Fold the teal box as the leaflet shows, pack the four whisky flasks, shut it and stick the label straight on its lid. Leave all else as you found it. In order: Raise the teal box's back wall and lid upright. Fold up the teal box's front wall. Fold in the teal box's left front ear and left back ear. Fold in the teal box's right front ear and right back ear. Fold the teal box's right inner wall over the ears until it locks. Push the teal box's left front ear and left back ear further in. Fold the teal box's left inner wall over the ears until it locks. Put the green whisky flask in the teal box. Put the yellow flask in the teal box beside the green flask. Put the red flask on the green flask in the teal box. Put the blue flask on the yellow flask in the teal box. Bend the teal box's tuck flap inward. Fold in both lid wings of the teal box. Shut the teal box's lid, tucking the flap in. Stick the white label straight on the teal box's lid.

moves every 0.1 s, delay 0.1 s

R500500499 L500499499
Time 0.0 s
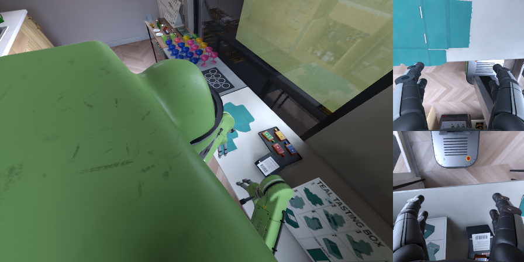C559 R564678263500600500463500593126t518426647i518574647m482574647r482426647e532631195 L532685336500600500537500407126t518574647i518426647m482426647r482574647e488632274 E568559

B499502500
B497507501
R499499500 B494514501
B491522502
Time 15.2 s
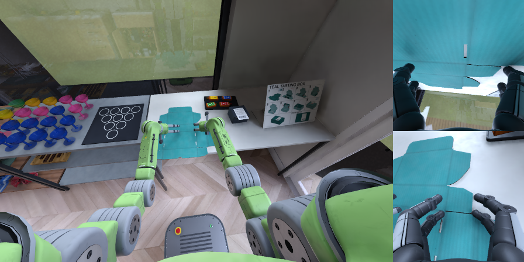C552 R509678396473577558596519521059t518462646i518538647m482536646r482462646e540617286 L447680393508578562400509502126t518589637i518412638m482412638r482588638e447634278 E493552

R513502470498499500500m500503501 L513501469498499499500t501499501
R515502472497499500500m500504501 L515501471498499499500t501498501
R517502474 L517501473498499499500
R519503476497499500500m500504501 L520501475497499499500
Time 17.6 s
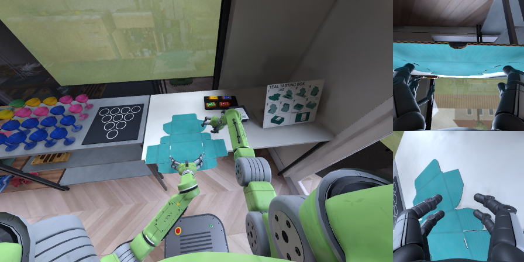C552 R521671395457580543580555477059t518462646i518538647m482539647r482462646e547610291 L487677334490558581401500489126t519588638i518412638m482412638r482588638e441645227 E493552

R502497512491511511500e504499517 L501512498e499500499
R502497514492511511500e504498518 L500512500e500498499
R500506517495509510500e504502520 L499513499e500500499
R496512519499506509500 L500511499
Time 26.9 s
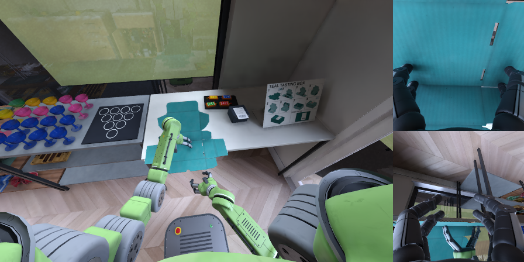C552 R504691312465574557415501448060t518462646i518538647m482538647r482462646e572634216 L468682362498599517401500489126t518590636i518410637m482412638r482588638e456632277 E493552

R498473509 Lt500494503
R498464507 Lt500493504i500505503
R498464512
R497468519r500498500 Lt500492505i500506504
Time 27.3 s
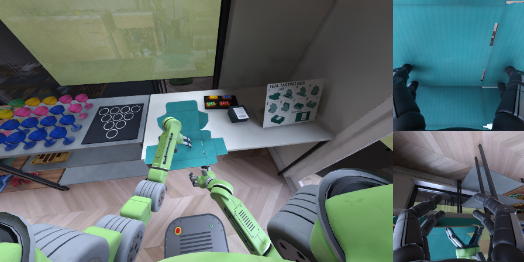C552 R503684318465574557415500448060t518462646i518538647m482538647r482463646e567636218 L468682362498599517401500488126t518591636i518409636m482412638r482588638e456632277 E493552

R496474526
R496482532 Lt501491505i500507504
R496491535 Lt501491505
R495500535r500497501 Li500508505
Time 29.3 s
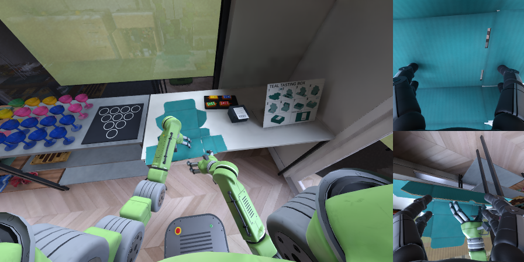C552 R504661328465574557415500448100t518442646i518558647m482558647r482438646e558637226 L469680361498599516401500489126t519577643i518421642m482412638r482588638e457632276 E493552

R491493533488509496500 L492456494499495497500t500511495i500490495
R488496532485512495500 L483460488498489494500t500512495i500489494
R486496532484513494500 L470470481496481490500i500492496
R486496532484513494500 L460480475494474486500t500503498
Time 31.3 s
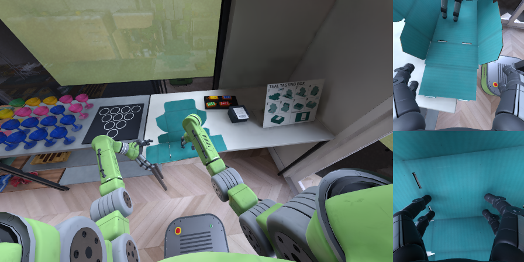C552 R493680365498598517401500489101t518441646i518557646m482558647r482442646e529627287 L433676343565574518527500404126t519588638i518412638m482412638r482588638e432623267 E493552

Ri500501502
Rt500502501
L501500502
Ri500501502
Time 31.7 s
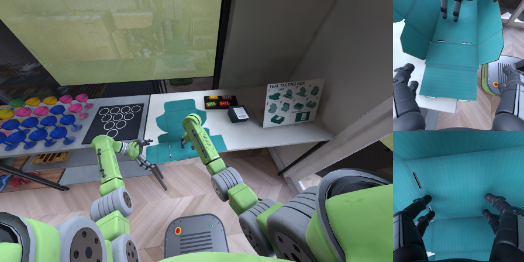C552 R493680365498599517401499488100t518441646i518558646m482558647r482442646e529627286 L433675343565574518527500404126t519588638i518412638m482412638r482588638e432623266 E493552

Rt500502502 L501501502
Rt500503502
hold
hold
R502508495
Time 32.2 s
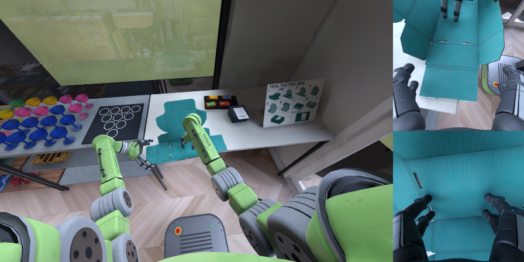C552 R493679365498599517401500488100t519442647i518558647m482558647r482442646e529626287 L433676344565574518527500404126t519588638i518412638m482412638r482588638e432623267 E493552

R503501492499501499500
R504500484497502499500
R505500477496503500500
R506500473495503500500t500500499i500500501m500499500r500503500e505505488
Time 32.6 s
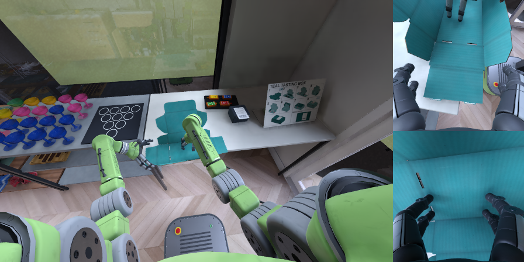C552 R495679359499599513400500491100t518444648i518560647m482558647r482442646e530626283 L433676342565574518527500404126t519588638i518412638m482412638r482588638e432623265 E493552

R507500474495503499500t500505500i500492501m500491501r500510502e504505490 L501498498
R505499481t500510500i500484501m500483501r500518502
R503500487498500500500t500497499i500499498m500502499r500497500
R502500490i500505498m500508499r500492499
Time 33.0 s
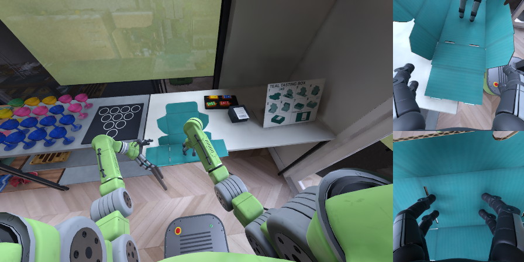C552 R496679350500600508400500494083t518450648i518550649m482547648r482453648e532628278 L433675343565574518527500404126t519588638i518412638m482412638r482588638e432623265 E493552

R503500492i500510498
R502499495i500505499
R501500496
R501500497
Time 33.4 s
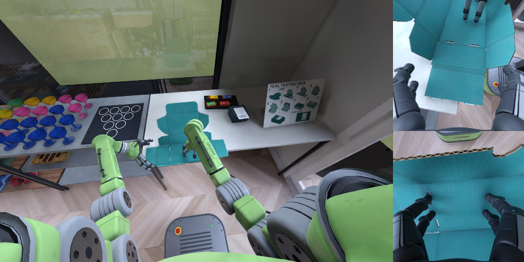C552 R497679347500600507400500494100t518442647i518558646m482558647r482443647e533629276 L433676343565574518527500404126t519588638i518412638m482412638r482588638e432623265 E493552

hold
R501500498i500499500
hold
hold
hold
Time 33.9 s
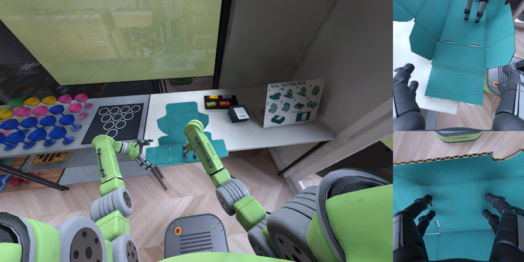C552 R497679347500600507400500494100t518442646i518558646m482558647r482442647e533629275 L433676343565574518527500404126t519588638i518412638m482412638r482588638e432623265 E493552

hold
hold
R501500500
R502500500
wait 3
R498498511503498500500
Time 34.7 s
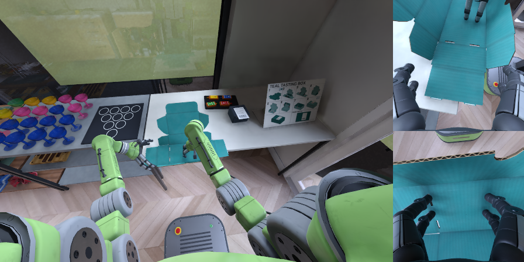C552 R498679347500600507400500494100t518442646i518558646m482558647r482442647e533629275 L433676343565574518527500404126t519588638i518412638m482412638r482588638e432623265 E493552

R495497522505497501500
R493496527506496501500
R493497525506496500500
R495501518505497500500
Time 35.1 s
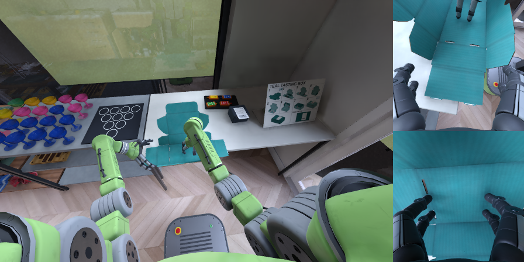C552 R495679355499599512401500489100t518442646i518558646m482558647r482442647e531628279 L433676343565574518527500404126t519588638i518412638m482412638r482588638e432623265 E493552

R498507511503498501500
R500512504502499501500
R502517500
R502518498
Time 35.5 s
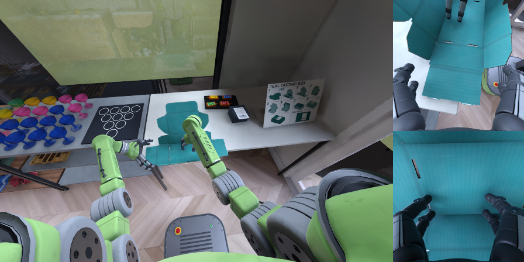C552 R494680362497598517401500486101t518442646i518558646m482558647r482442647e530628283 L433676343565574518527500404126t519588638i518412638m482412638r482588638e432623266 E493552

Rt500501501i500500502
hold
hold
Rt500502502 Lt500506497i500507505m500507505r500494505
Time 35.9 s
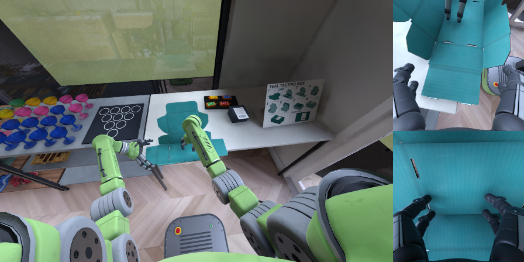C552 R493680363497598517401500486101t519441646i518558645m482558647r482442647e530628285 L433676344565574518527500404126t519588638i518412638m482412638r482588638e432623267 E493552

Ri500500502 Li500507506m500519509r500485508
Rt499502502 Lm500518508r500484508
R502519498t499502501i500500502 Li500502502m500512504r500488505
Lm500508501
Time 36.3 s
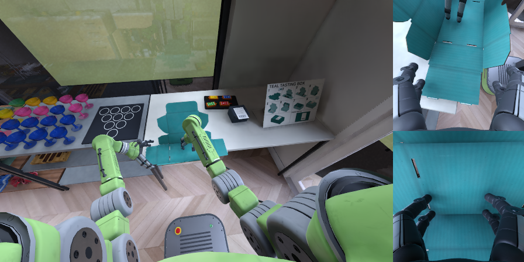C552 R493679363497599517401500486100t519441647i518558646m482558647r482442647e529628285 L433675344565574518527501404126t519593635i518418643m482426645r482577644e432623267 E493552

Lm500507500
Rt499503501 Lm500507500
Ri500501502 Lm500505500
hold
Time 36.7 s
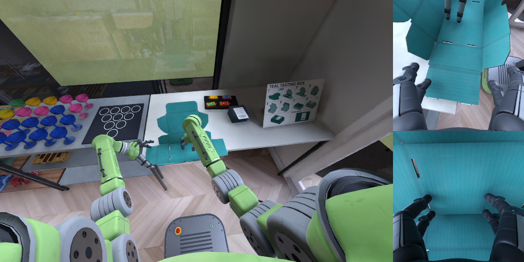C552 R493679363497599517401500486100t519441647i518558646m482558647r482442647e529628285 L433675344565574518527501404126t519594635i518418643m482437646r482572646e432623267 E493552

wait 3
Rt499503501i500501501
hold
L500501503
L500502503
Rt499504501
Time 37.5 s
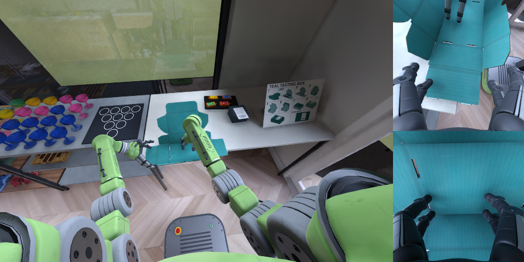C552 R493679363497599517401499486100t519441647i518558647m482558647r482442647e529628285 L433675344565574518527501404126t519594635i518418643m482438646r482572646e432623267 E493552

hold
L500501502
hold
L506504500499499500500
Rt499504500i500501500 L516509496499498500500
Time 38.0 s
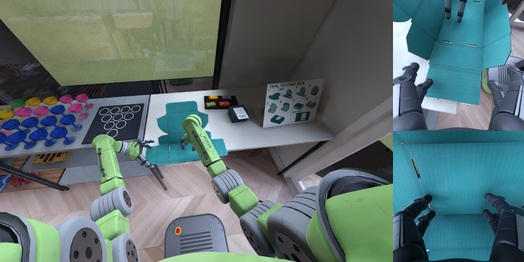C552 R493679363497599517401499486100t518442647i518558647m482558647r482442647e529628285 L433676344565574518527500404126t519594635i518418643m482438646r482572646e431623267 E493552

L516509501500498500500
L507505514
L500505523m500504501
L497505527t499497503m500503502
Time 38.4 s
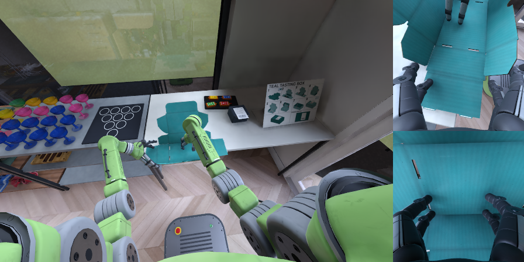C552 R493680364497598517401499486101t518442646i518559646m482558647r482442647e529628286 L437677347564574521529502404126t519594634i518418643m482440646r482572646e434625266 E493552

Rt500503502 L504505523498501500500t499490507m500500502
Ri500499502 L517505515498503500500t499485510m500495501
Ri500499502 L527504509499505499500t500483509m500492499r500497501
L531504506500505499500t500488506i500501501m500491498r500492503
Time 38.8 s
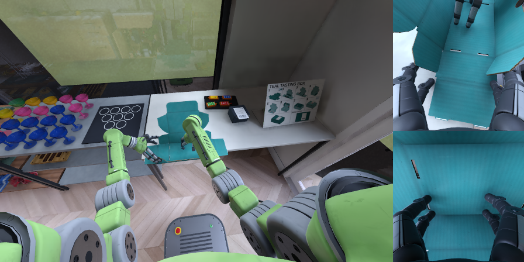C552 R493679363497598517401499487101t518441646i518558646m482558647r482442647e530628285 L441678354565574517525500403126t518584642i518417643m482441648r482575645e433622274 E493552

R503519496 L532504506500505500500t501497501i500504502m500492497r500488504
Rt500505502 L532503506500504500500t502506496i500507504m500499499r500484506
L523503504500506500500t503514491i500509504m500504500r500483505
L507504501501510500500t504517488i500509504m500505501r500482505
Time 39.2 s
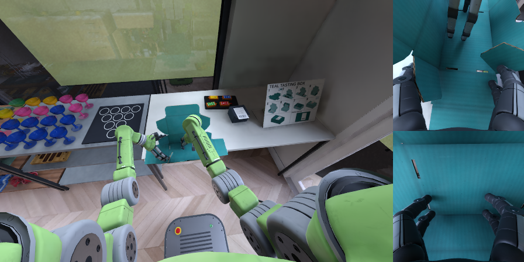C552 R493679363497598517401500486101t518441647i518558646m482558647r482442647e530628285 L453677356566574511517499401126t518582642i518419644m482434646r482571647e436622277 E493552

Rt500505501 L496504499501512500500
L491505498501513500500
L491505495502511500500t495493507i500490495m500501500r500508497
L495505491t496496505i500484492r500514494
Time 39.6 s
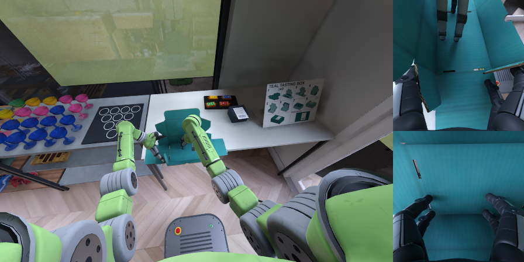C552 R493679363498598517401500486101t518443647i518560646m482558647r482442647e529628285 L451677355567574499500498400126t521596632i518425646m482438646r482563649e433618284 E493552

Ri500498502 L499506488502503501500t498498502i500482490r500518493
Rt501503501i500497502 L501504487t500503498i500488493r500519492
Rt501504501 L501503489t501502498i500499499m500506502r500507497
Rt501504500 Li500502501m500513503r500495502
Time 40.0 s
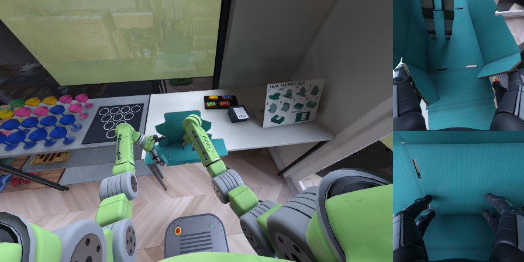C552 R493679363497598517401500486101t518442647i518559647m482558647r482442647e529628285 L451678350567574498496500400126t518594635i518404635m482433645r482582642e434619280 E493552

Ri500497501
hold
Lr500493503
Rt500504501 Li500499499
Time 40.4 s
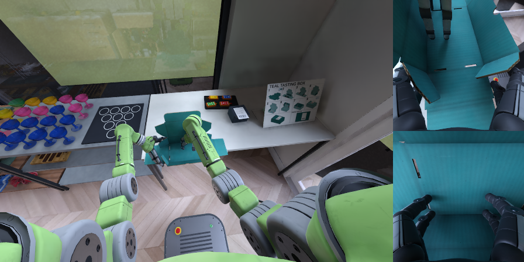C552 R493679363497599517401499485101t519442646i518559646m482558647r482442647e529628285 L451678349567574498496501400126t519594635i518408637m482432645r482575644e435620279 E493552

Ri500496502 L502502501499498500500r500495502
L504503504499494500500i500498499r500492503
Rt500504502 L507503503499491500500r500489504
L510503500499490499500r500486505
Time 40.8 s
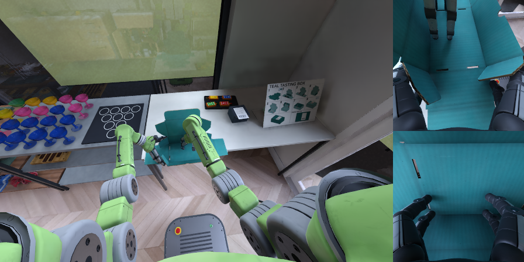C552 R493679363497598517401499485101t518442646i518559646m482558647r482442647e529628285 L452678351567575502502501400126t519594635i518406636m482436646r482573646e435620278 E493552

Ri500496502 L512504499499490499500r500486505
Ri500496502 L513504499500490500500t500499501i500500499
L512504501500493500500
Rt502508501 L509504505r500504498
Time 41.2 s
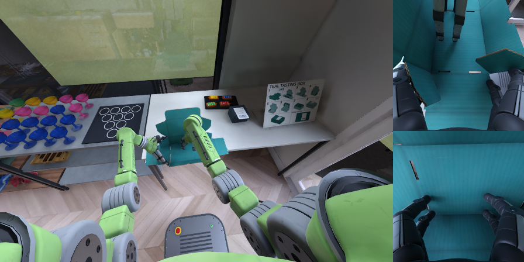C552 R494679363496598517401499484101t517439647i518555646m482558647r482442647e530628285 L455678351566575510515500401126t516597633i518405635m482437646r482568648e438623272 E493552

Ri500501502 L507504507500498499500t503497503r500506497
Rt502509501 Lt503495504m500506502r500506496
Rt502509501i500503502 Lm500504501r500503497
Ri500504501 Lm500502501r500499499
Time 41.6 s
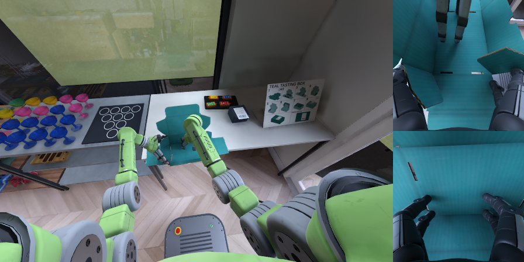C552 R494679363496598517401499484096t518441647i518554647m482558647r482442647e530628285 L456678352566574511516500401126t517599632i518405634m482441647r482574645e438623273 E493552

Ri500505501 Lm500503501r500497502
Ri500506501
Ri500507501 L500503499500504500500
Ri500508500 L495503495500510500500
Rt501504501i500508500 L495505491503509501500t501498502r500498501
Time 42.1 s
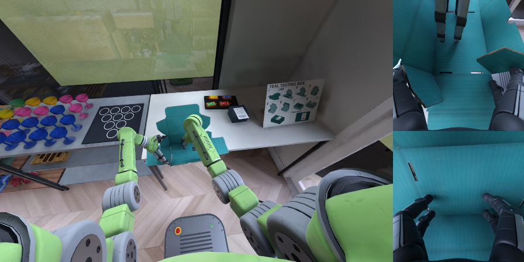C552 R494679363496598517401499485094t519444647i518554647m482558647r482442647e530628285 L455678351567574509513501401126t518596634i518404634m482440647r482573646e438622274 E493552

Ri500508500 L498508488507506502500t500499500i500499499r500497501
Rt500502501i500508500 L499509489507503502500i500498498m500507501r500496502
Rt500501501 Lt500499500i500499499r500499501
Rt500500501i500508500 L499511496502502500500r500504500
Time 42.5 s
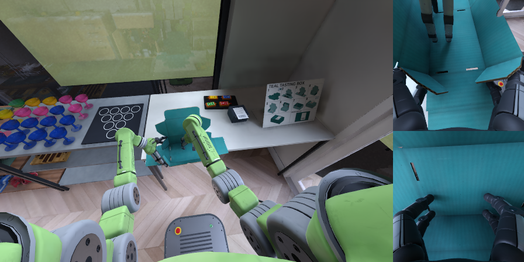C552 R493679363497598517401499485094t519446647i518556647m482558647r482442647e529628285 L454677348566575508505507400126t519593636i518403633m482438647r482567647e437623271 E493552

Rt501499501 Lr500508498
Rt501498501i500509500
L499511497502502500500
Rt500497501i500510499 L499508497500501500500
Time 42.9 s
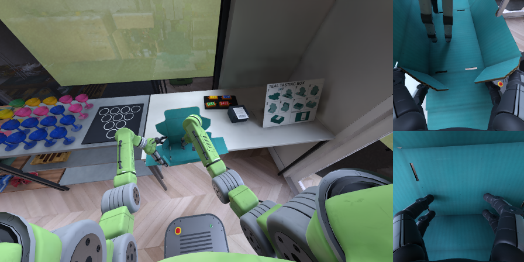C552 R493679363497598517401499485094t519445647i518556647m482558647r482442647e529628285 L454677348566575508505506400126t519592636i518402632m482440647r482566648e437623272 E493552

Ri500511499 L500505497499501500500e501504498
Rt500496501 L501502497499501499500m500506501r500510497e501503498
Rt500496500i500512499 L501500497499501499500r500514495e501501498
Ri500513499 L501500496r500507497e501501496
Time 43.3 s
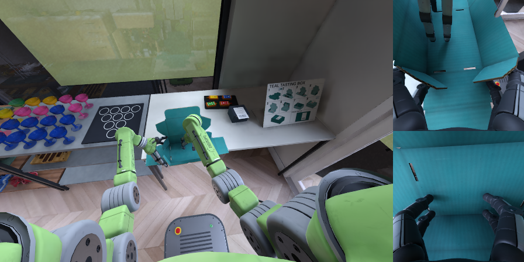C552 R493679363497599517401500485095t519444647i518555647m482558647r482442647e529628285 L454677347566575505505502400126t519592636i518402632m482440647r482571647e437623272 E493552

Rt500496499i500514498 L501502495501501500500i500501500r500499500
L501504497502501500500m500504501r500494502
Ri500515498 L501506499503501500500i500502501
L500508500503501501500
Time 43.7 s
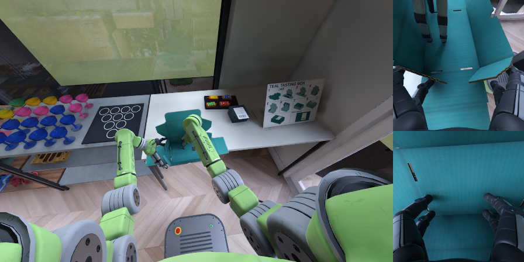C552 R493679363497599517401500486101t518443647i518560646m482558647r482442647e529628285 L455677345567574505504503400126t519592636i518402631m482441647r482575645e438624270 E493552

L501508500502501501500r500498501
Ri500505499 Lm500501500
Ri500501500 L501507499
Ri500498501
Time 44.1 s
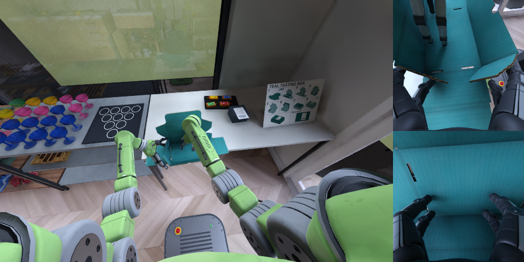C552 R493680363498598517401501486109t518442646i518567645m482558647r482442647e529628285 L455678346566575509504509400126t519592636i518402632m482443647r482571647e439625269 E493552

Ri500497501 L501506500m500500501
Ri500495501 L502506500498500500500
Rt501498501i500493502 L505505500499497500500
Ri500492502 L509504500500493500500
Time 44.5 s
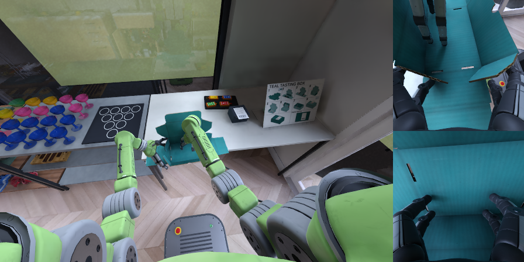C552 R493680363498598518401501486109t518441646i518566645m482558647r482442647e529628285 L455678346566574510504509401126t519592636i518402632m482443647r482571647e439625268 E493552

Ri500491503 L512504500500491499500
Ri500490503 L513503500498490499500
Rt501501502i500489503 L511500501495493498500m500502501
Rt501502502i500488503 L508498503493496498500m500505501
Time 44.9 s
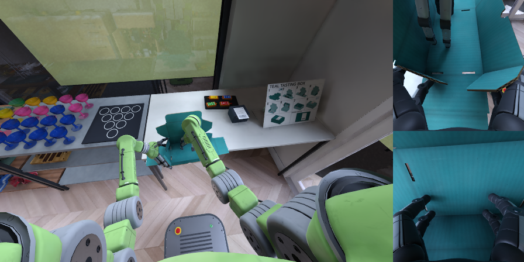C552 R493680363498598517401500486109t518439646i518564645m482558647r482442647e530628285 L458679346564574520518510402126t519592636i518402632m482440647r482571647e442628261 E493552

Rt501504502i500488503 L504497506493498498500m500507501
Rt501506501 L502497507494499499500
Rt501507501i500488502 L501499509496500499500t501498501
Rt501508501 L501501510
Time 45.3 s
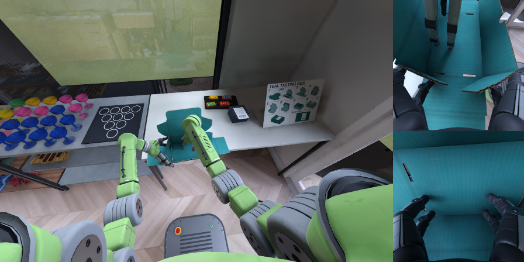C552 R493680363497598517401500485109t518436647i518561646m482558647r482442647e530628285 L459677347565574516522502402126t518593636i518403632m482443648r482571647e442626264 E493552

Rt501509502i500487503 L501501508
Rt501510502i500486503 Lm500497500
Rt501511502i500485503 Lt501498501m500495500
Rt501512501 L502502502499500500500t502499501
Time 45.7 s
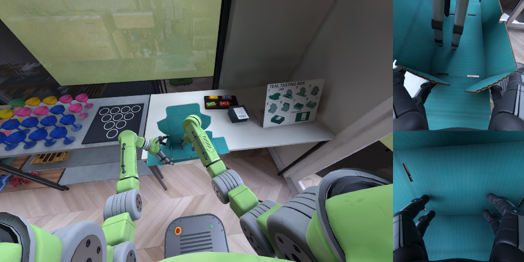C552 R493680363497598517401500485109t518437646i518562646m482558647r482442647e530628285 L459677349566574515521501402126t519592636i518403632m482448648r482571647e441625267 E493552

Rt501513501i500484503 Li500501500
Rt501514501i500483503 Lt499497503i500508507m500500501r500496500
Rt501515502i500482503 Lt498487509
Rt501516502i500481503 Lr500496500
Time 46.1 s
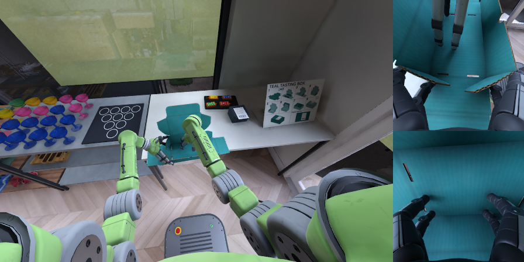C552 R493680363497598517401499485109t518437646i518562646m482558647r482442647e530628285 L459677349566574515521501402126t519592637i518404633m482447649r482568647e441625267 E493552

Ri500480503 Lt500490506i500506504m500499499
Rt501517502i500479503 Lt501498501i501506504
Rt501518502i500478503 Lt502501499i502505503m499498499
Rt501519502i500477503 Lt502502499i502504503m498497500
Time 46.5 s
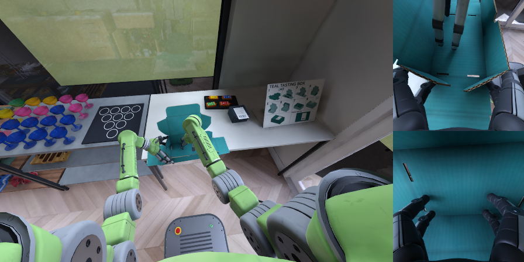C552 R493680363497598517401499485109t518437646i518562646m482558647r482442647e530628285 L459677349566574515521501402126t518584642i518406635m482447648r482566647e440625267 E493552

Rt501520502i500476503 L503502501
Rt501521502
Rt501521502i500475503
Rt501521502i500474503
Rt501521502i500473503
